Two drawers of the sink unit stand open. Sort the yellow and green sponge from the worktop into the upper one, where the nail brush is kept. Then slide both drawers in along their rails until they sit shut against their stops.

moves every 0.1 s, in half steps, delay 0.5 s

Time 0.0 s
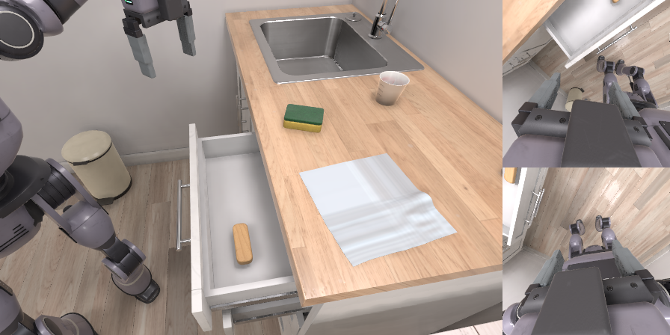C548 R400541300500600499441499419094e362503241 L462559379500600500440500420094e430521441

hold
L502500500
L510500501496498499500
L523500505492494499500
L539500509488490498500
L555504514484486498500e503528506
L568508520482484498500e505534507
L577514525480482497500e512546504
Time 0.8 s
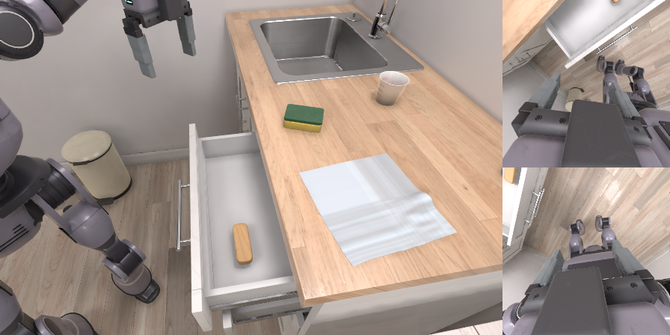C548 R400541300500600499441499419094e362503241 L462559379500600500440500420094e430522441

L587524528480480497500e518554499
L593534529482480500500e526554489
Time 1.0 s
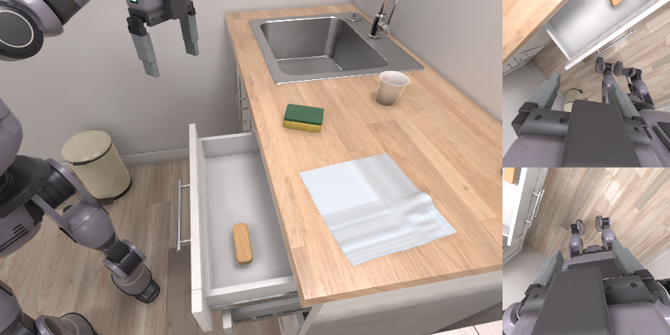C548 R400541300500600499441499419094e362503241 L465559379500600496443497418094e430525442

L593544527486482500500e531554482
L593556525490484501500e534554476
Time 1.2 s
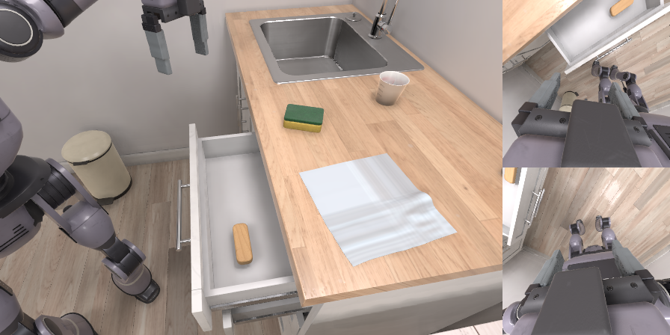C548 R400541300500600499441499419094e362503241 L472560381501599490448492415094e431529442

Re500494500 L592562519494484501500e539544467
L587566512498486502500e542534461
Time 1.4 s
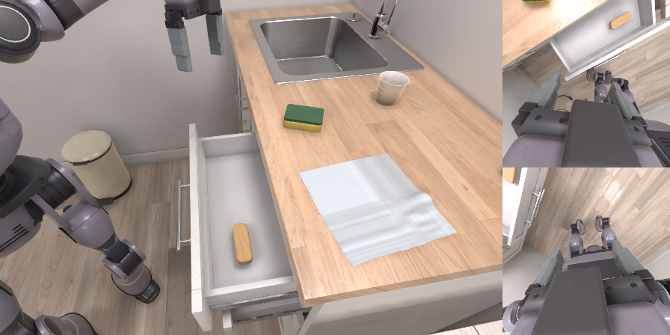C548 R400541300500600499441499419094e362503241 L484563385503598480456484412094e433535442

L584564508504490501500e545530452
L576558505510494499500e544520448
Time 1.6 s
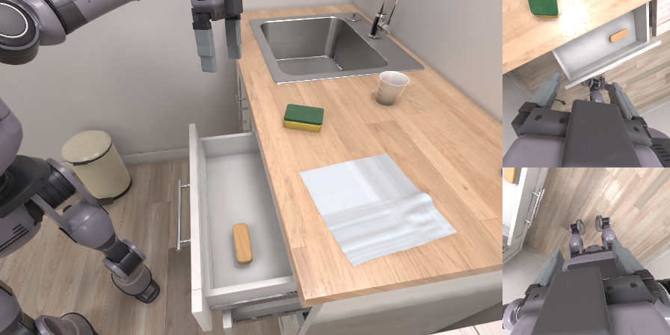C548 R400541300500600499441499419094e362503241 L491566387504597476461479410094e436541440

L566546503514496498500e539504449
L558534502516496498500e535496448
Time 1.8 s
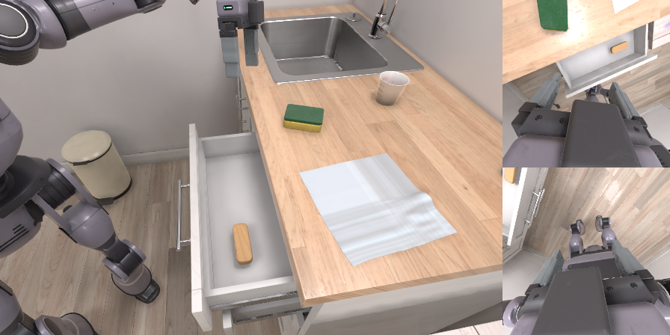C548 R400541300500600499441499419094e362502241 L503574390505596472467475409094e440546437

L550522503517496496500e535494450
L544512504517498496500e529490454
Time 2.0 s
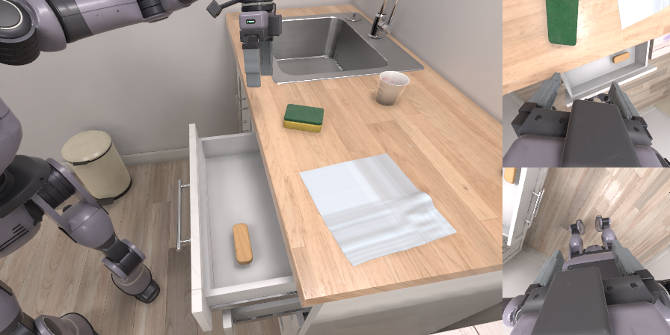C548 R400541300500600499441499419094e362503241 L511580391505596472471475408094e446550431

L535502507517500494500e523486463
L529496506515500494500e516482472
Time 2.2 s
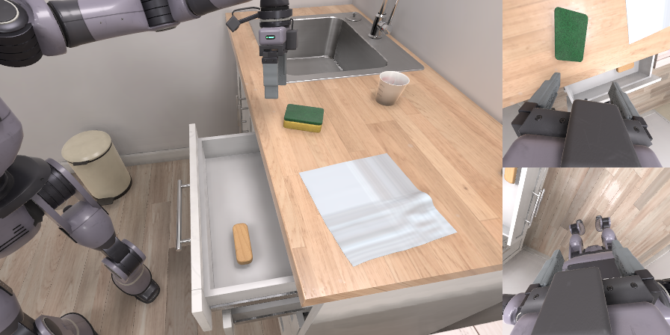C548 R400541300500600499441499419094e362503241 L519586392505597477472479406094e450550425

L521496507513500496500
L514496504508500497500
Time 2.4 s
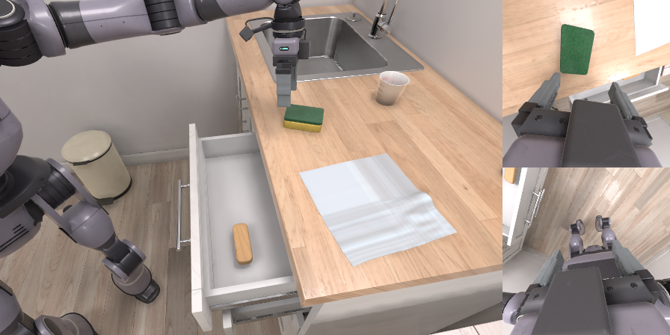C548 R400541300500600499441499419094e362503241 L525589392506598483473485405094e454550419

L506498503
hold
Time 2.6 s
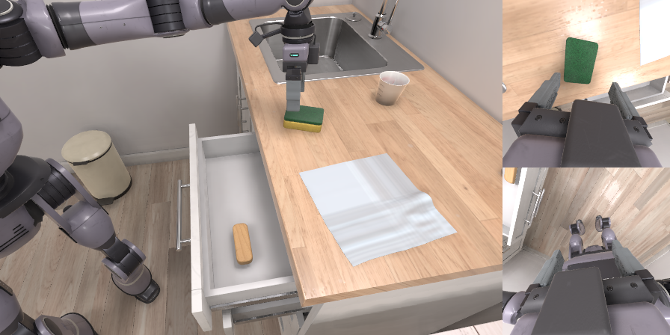C548 R400541300500600499441499419094e362503241 L529590393507599489474491404094e457548415

hold
hold
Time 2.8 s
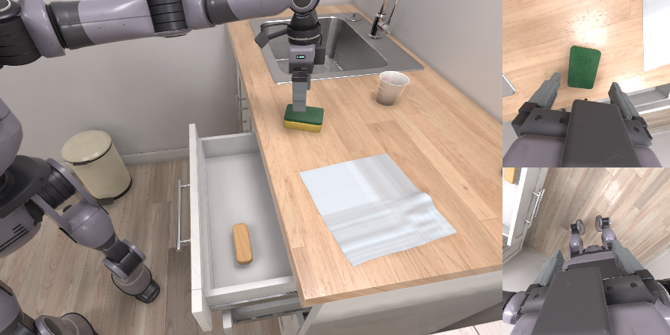C548 R400541300500600499441499419094e362503241 L532589393510599495473498404094e458546412

L500514500500498500495
L500528500500498500490
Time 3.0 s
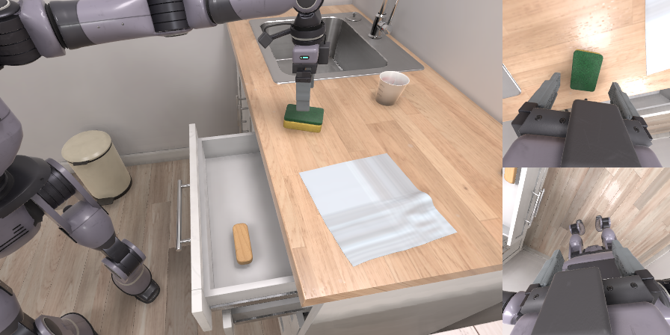C548 R400541300500600499441499419094e362503241 L533589394510599497473500404094e458546411

L502542500
L504548499
L505550497
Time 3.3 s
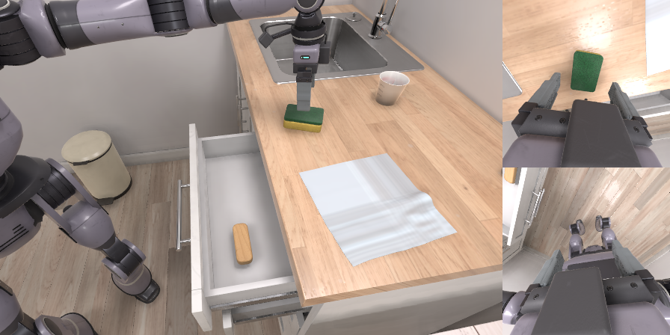C548 R400541300500600499441499419094e362503241 L533589394510599497473500404094e458546411

L504544499
L504532501
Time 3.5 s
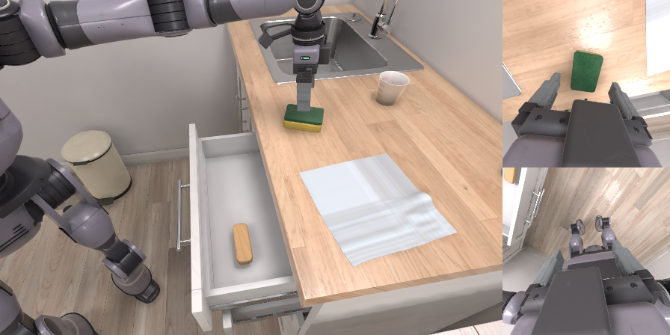C548 R400541300500600499441499419094e362503241 L533591394510599497474500403094e458547412

L502520498
L500510498
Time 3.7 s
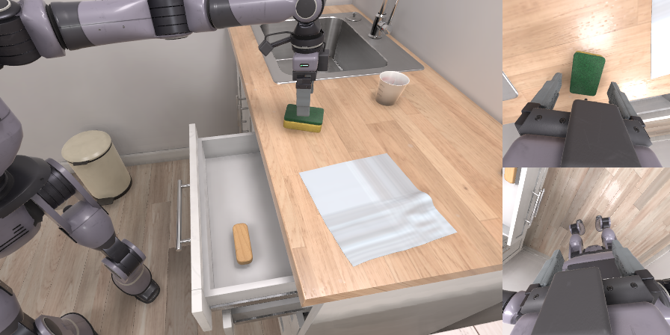C548 R400541300500600499441499419094e362503241 L533596394510599497474500403084e458549411

hold
L500500500
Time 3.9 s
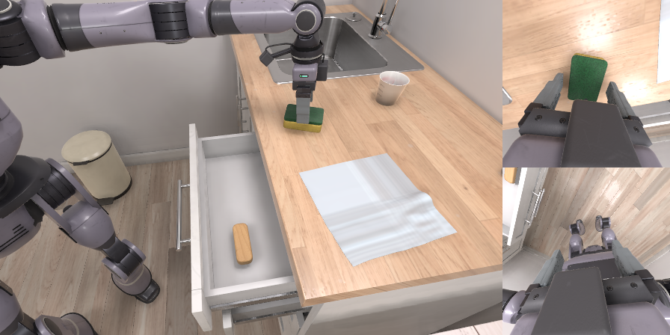C548 R400541300500600499441499419094e362503241 L534603394510599497474500403084e458551411

L500500500500500500462
hold
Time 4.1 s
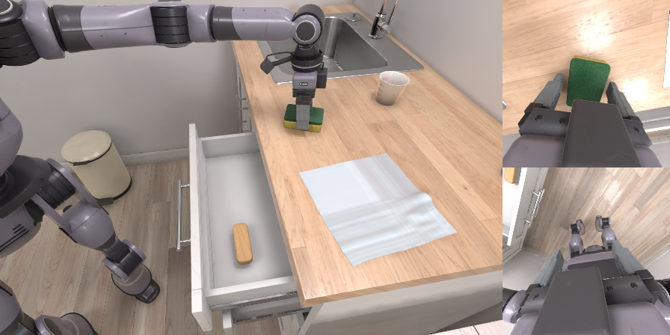C548 R400541300500600499441499419094e362503241 L534605394510599497474500404084e458552410

hold
hold
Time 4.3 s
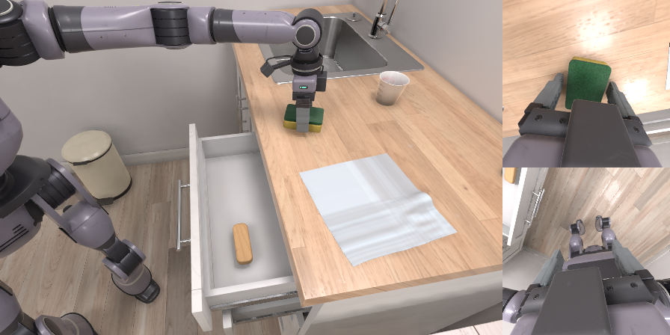C548 R400541300500600499441499419094e362503241 L534606393510599497474500403084e458552410

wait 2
L500496500
L498484502
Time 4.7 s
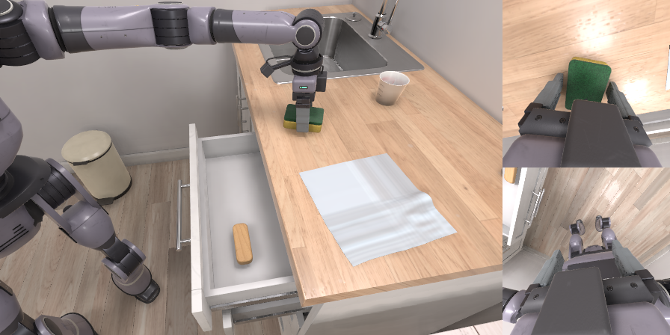C548 R400541300500600499441499419094e362503241 L534606394510599497474500403076e458552410

L494468501
L486454500
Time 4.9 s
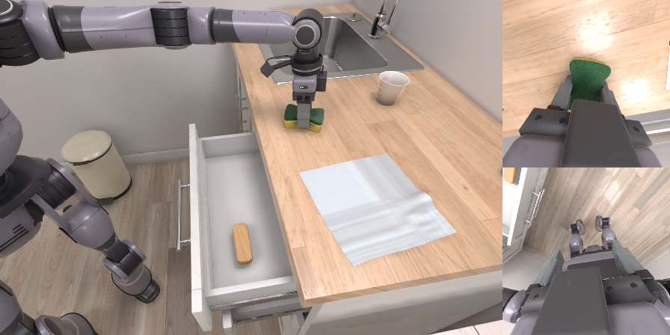C548 R400541300500600499441499419094e362503241 L534605393510599497474500403048e458552410

L476452499
L466462497
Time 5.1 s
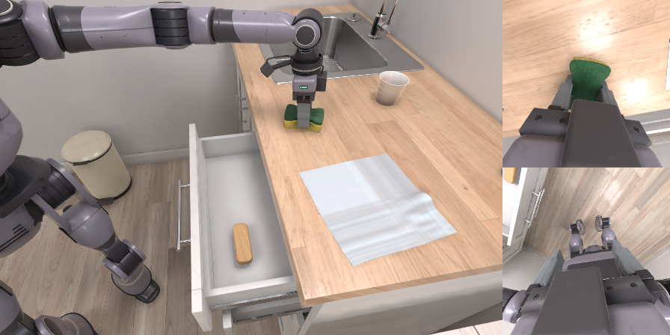C548 R400541300500600499441499419094e362503241 L534605393510599497474500404048e458552410

L468478498
L478490497
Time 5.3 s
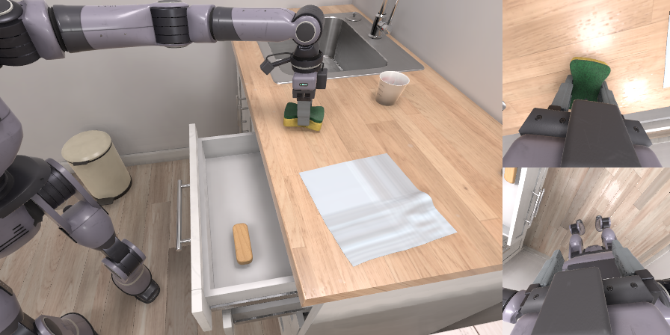C548 R400541300500600499441499419094e362503241 L534602393510599497474500403048e458551411

L488496496
hold
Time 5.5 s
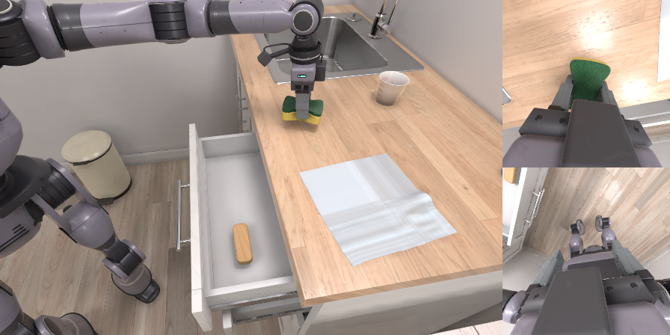C548 R400541300500600499441499419094e362503241 L531596393510599497474500403048e457550415

hold
hold
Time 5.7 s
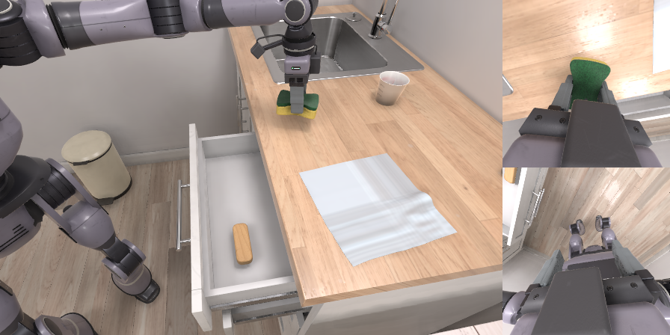C548 R400541300500600499441499419094e362503241 L527594393511599497474500403048e455549419

L500500500
L492500497
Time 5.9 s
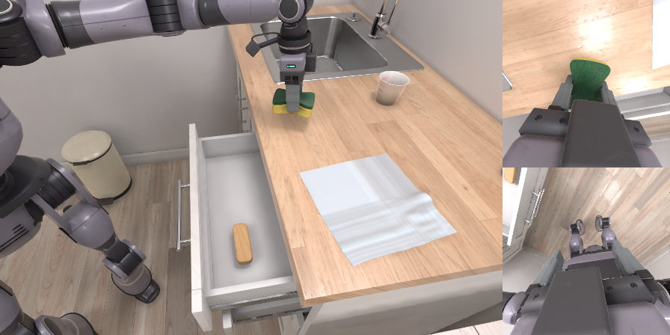C548 R400541300500600499441499419094e362503241 L526593393510599497474500403048e454549420

L481500491502496500500
L464500481502492502500
L446500468500488502500
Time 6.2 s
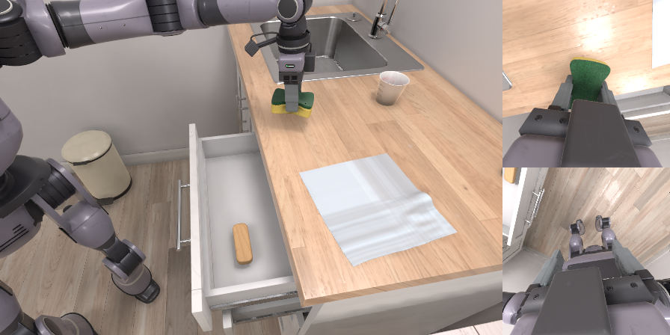C548 R400541300500600499441499419094e362503241 L526593393510599497474500403048e454549420

L431500460499484504500
L418500454499480504500
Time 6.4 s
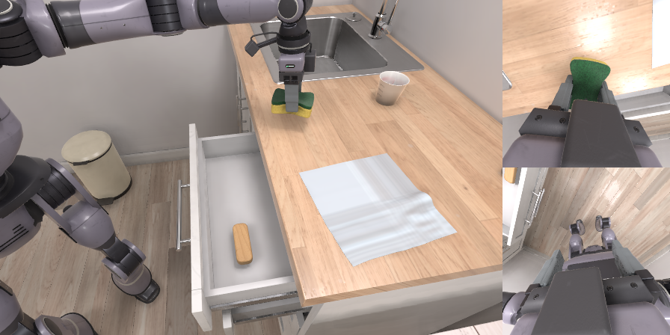C548 R400541300500600499441499419094e362503241 L525593392510599497474500403048e453549420

L410502449499478504500
L410508449501478504500
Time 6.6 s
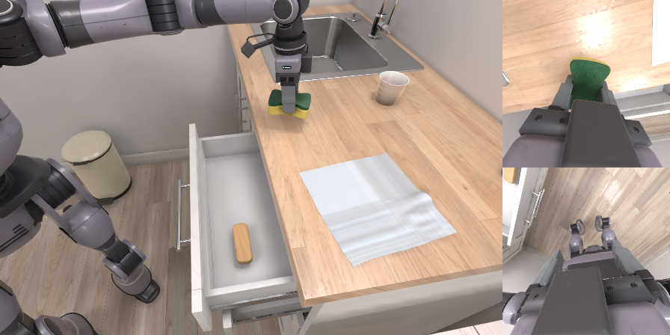C548 R400541300500600499441499419094e362503241 L522593390510600498477500403048e452549423

L420528454501476506500
L433556462499474506500
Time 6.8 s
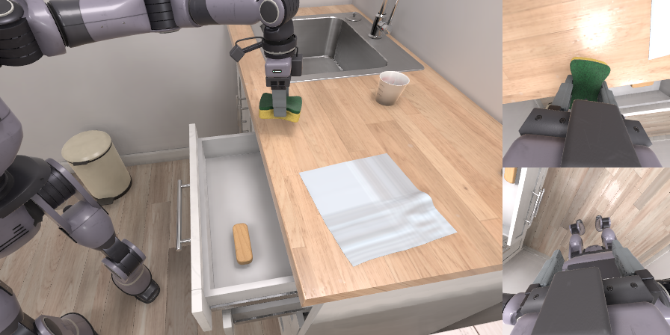C548 R400541300500600499441499419094e362503241 L512593385509600498485500401048e450549426

L453578473499476506500e497504504
L478594485499480506500
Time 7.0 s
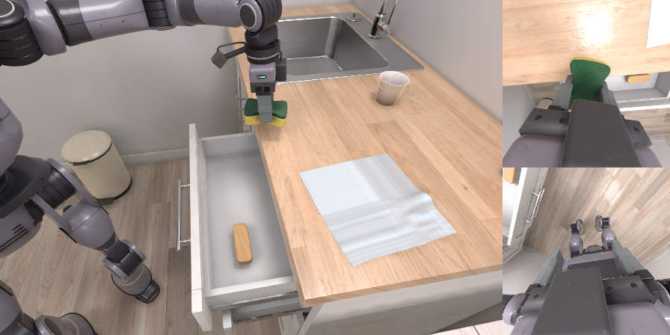C548 R400541300500600499441499419094e362503241 L504593380508600499491500400048e447548430

L495600493499488504500
L498604498
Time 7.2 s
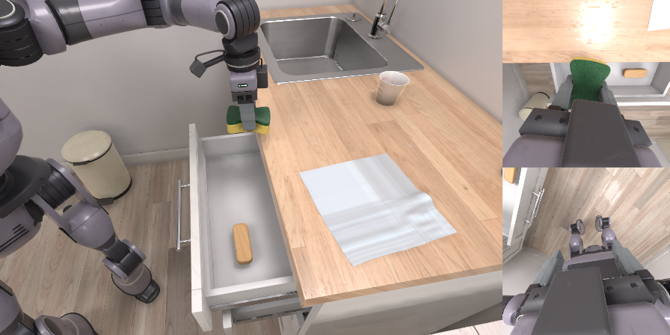C548 R400541300500600499441499419094e362503241 L495596375507600500500500400048e446549431

L500598498
L502588500
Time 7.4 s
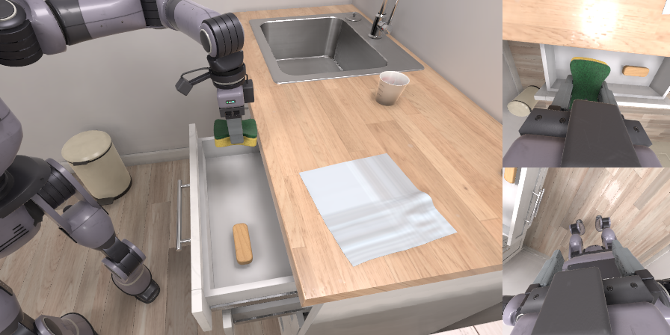C548 R400541300500600499441499419094e362503241 L489604372505600501510500400048e446549431

L500574500
L500556500
